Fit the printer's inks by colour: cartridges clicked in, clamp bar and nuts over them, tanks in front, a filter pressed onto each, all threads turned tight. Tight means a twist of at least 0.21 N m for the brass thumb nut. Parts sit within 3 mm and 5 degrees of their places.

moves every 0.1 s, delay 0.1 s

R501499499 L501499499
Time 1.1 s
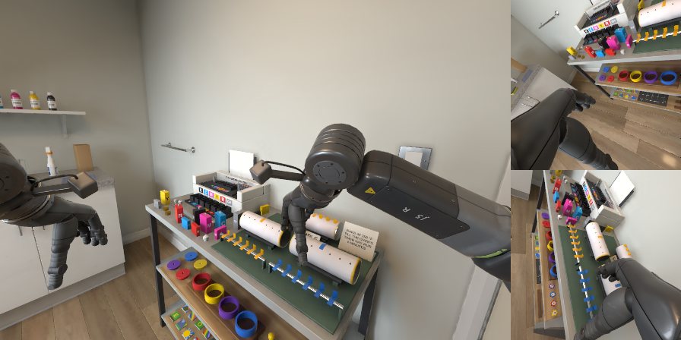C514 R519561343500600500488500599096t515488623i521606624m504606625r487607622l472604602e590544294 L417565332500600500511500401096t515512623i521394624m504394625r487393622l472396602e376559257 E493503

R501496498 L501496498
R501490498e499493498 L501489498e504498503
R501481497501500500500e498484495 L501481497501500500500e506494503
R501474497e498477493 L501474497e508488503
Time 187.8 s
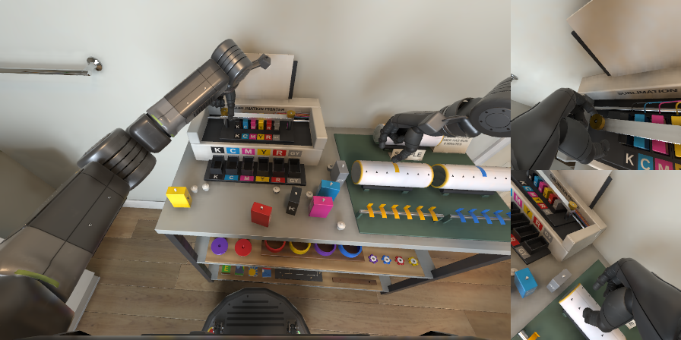C552 R582592337500600500476500597020t515522624i515571626m506543574r490540566l478539559e633549249 L475599387500600500553500415027t515481624i515422625m507456575r490460566l478461559e434571311 E500550

L516499491
L513499484i501512499
L507499478i501515498
L495500477i499515498
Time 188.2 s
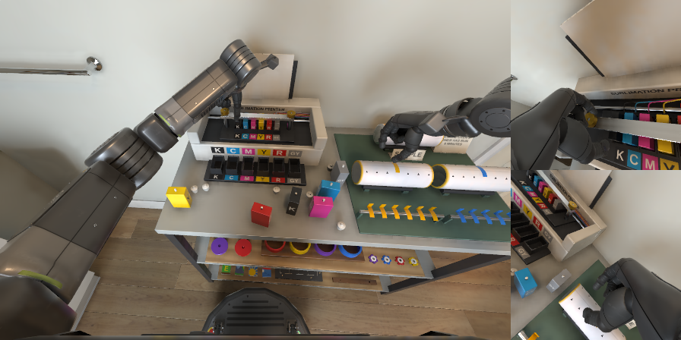C552 R582592337500600500476500597020t515522624i515571626m506543574r490540566l478539559e633549248 L480599385500600501552501415029t515481624i516419626m507456575r490460566l478461559e437572310 E500550

L483499483
L479499495i499497500
L480500505i500494501
L487500512i500493501
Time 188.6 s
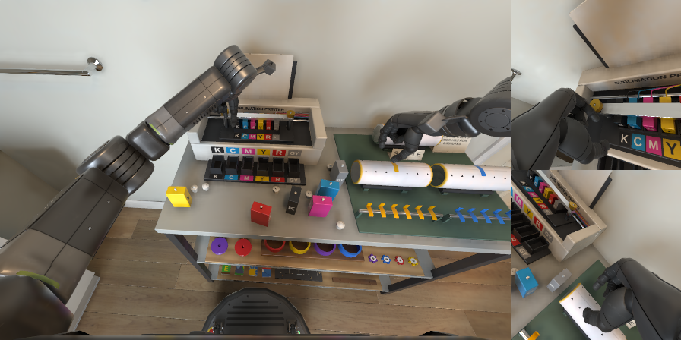C551 R581591337500600500476500597020t515522624i515571626m506543574r490540566l478539559e633549250 L476599380500600501553501415022t515481624i515432624m507456575r490460566l478461559e431575310 E500550

L494499515i500494501
L501498516i500492501
L507498514i500493501
L512498510
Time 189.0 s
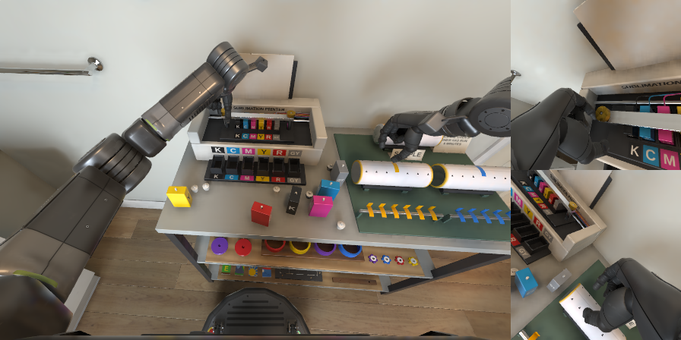C551 R582592337500600500476500597020t515522624i515571626m506543574r490540566l478539559e633549250 L472599385500600500553500415025t515481624i514426625m507456575r490460566l478461559e431573311 E500550

L515499504i501500500
L516499497i501503500e510495502
L515498491i501505500
L511498485i501508500
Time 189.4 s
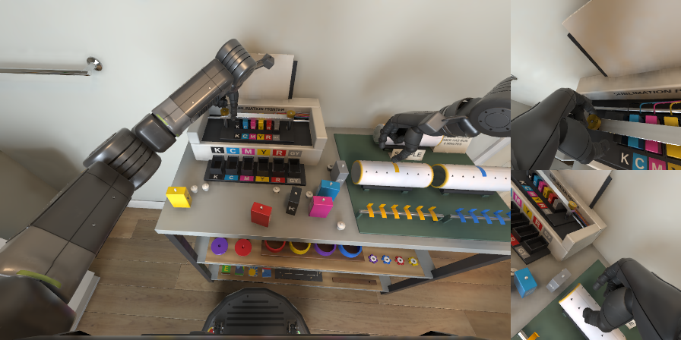C552 R582592337500600500476500597020t515522624i515571626m506543574r490540566l478539559e633549249 L477599387500600500553500415029t515481624i514418626m507456575r490460566l478461559e436571311 E500550

L506499480i501511499
L494499479i499513499
L483499482i499511498
L475499491
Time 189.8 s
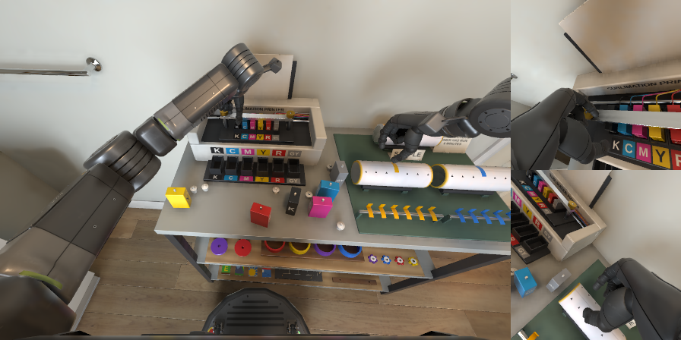C552 R581592337500600500476500597020t515522624i515571626m506543574r490540566l478539559e632549249 L480599381500600501552500415025t515481624i517426625m507456575r490460566l478461559e434573310 E500550

L475500500i499500500
L480500511i499496501
L486499518i499495501
L496498523
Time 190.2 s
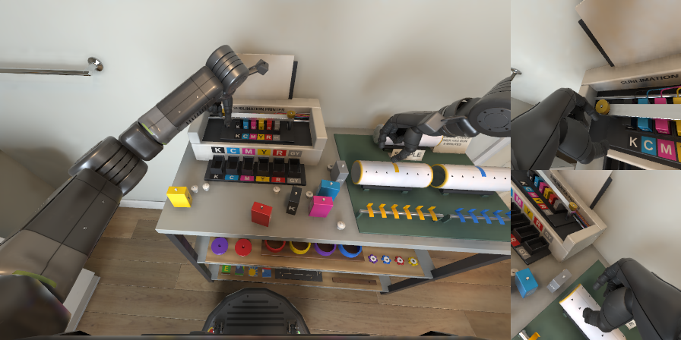C552 R582592337500600500476500597020t515522624i515571626m506543574r490540566l478539559e633549250 L472599381500600500553500415023t515481624i515429625m507456575r490460566l478461559e429575309 E500550

L505498523
L506498516
hold
L499499500
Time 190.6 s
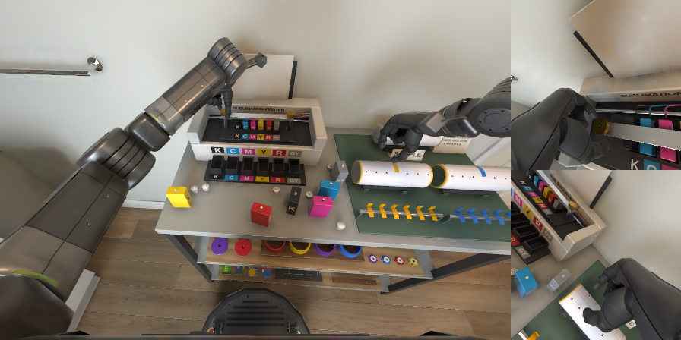C552 R582592337500600500476500597020t515522624i515571626m506543574r490540566l478539559e633549249 L472599390500600500553500415025t515481624i515426625m507456575r490460566l478461559e434571311 E500550

hold
hold
L499499499500501500500t500495500i500505500
L499499499500502500500
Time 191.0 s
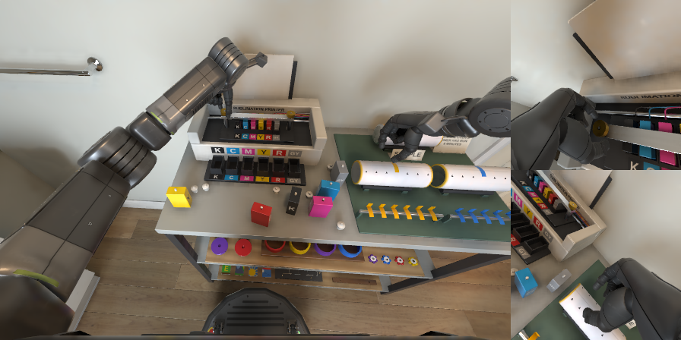C552 R582592337500600500476500597020t515522624i515571626m506543574r490540566l478539559e633549249 L472599390500600500553500415025t515481624i515426625m507456575r490460566l478461559e434571311 E500550

L499499499500504500500i500505500
L499499499500507500500t500496500i500505500
L499499499501511500500i500505500
L499499499501514500500t500497500i500505500
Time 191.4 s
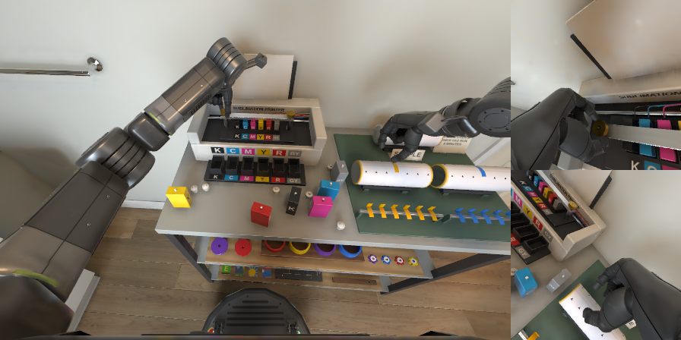C552 R581592337500600500476500597020t515522624i515571626m506543574r490540566l478539559e633549249 L472599390500600500548500412017t515476624i515431625m507456575r490460566l478461559e433571311 E500550

L499499499500517500500t500497500i500505500
L499498499500519499500t500496500i500505500
L499498499500520499500i500504499m500500499e483500497
L499499499500520500500t501490497i502511496m500500497r500499498l501500498
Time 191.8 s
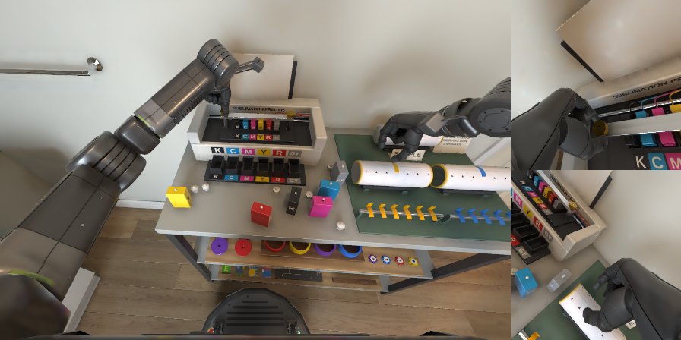C552 R582592337500600500476500597020t515522624i515571626m506543574r490540566l478539559e633549249 L472599390500600500528500404013t515473624i515435626m507456575r490460566l478461559e428573310 E500550

L499499499500520500500t501484495i503517494r500500497
L499499499500521500500t500483495i503518494m500500497l501499497
L499498498500521499500t500482495i503518494m500500497r500500497
L499498498500521500500m500500497r500500497l501500498
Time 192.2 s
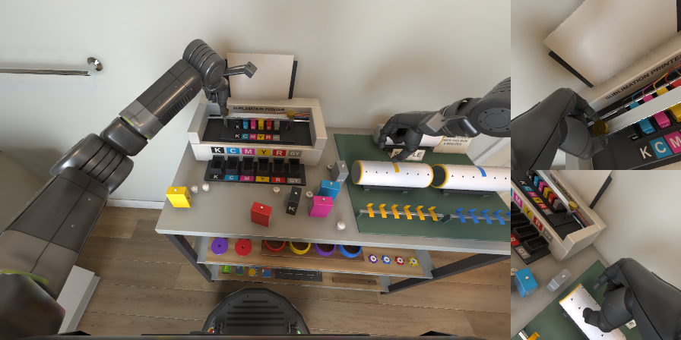C552 R582592337500600500476500597020t515522624i515571626m506543574r490540566l478539559e633549249 L472599390500600500501500400011t516472624i515436625m507456572r491460563l479461557e422573308 E500550

L499498498500523500500m500500497l500500498
L499498499500525500500i503519494m500500497r500500497l500500498
L499498499500526499500
L499498498500525499500m500500497r499499497l500499498
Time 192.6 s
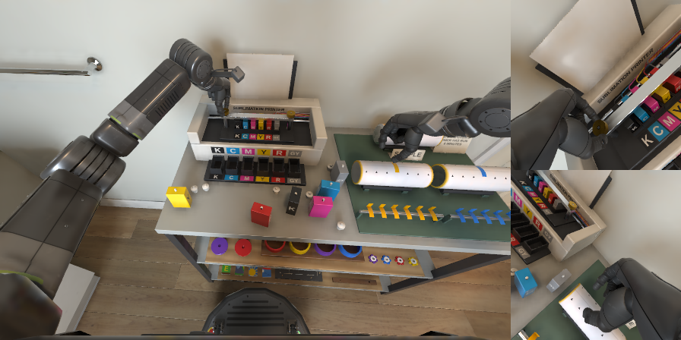C552 R582592337500600500476500597020t515522624i515571626m506543574r490540566l478539559e633549249 L473599390500600500470500404011t515471624i515436625m507456568r491460560l479460554e419573307 E500550

L499498498501520499500
L499498498501514500500t500484495m500500497l500499498
L499499499500510500500
L499498499500509500500m500499498r500499499
